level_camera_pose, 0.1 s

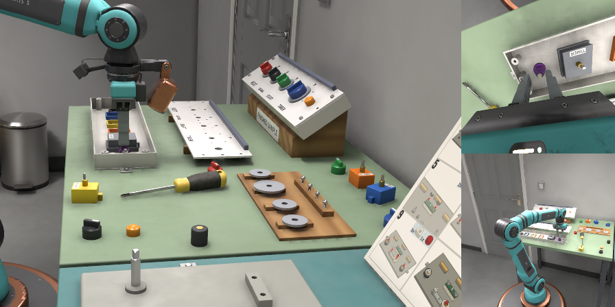R -203 393 1287, 0 100 0, -16 0 99, 30. Base. Camera 448, 1 31 95, 100 -4 0
R449598572500600500484500599030 B500500500

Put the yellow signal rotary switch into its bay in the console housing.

R448592561500600500485500599030
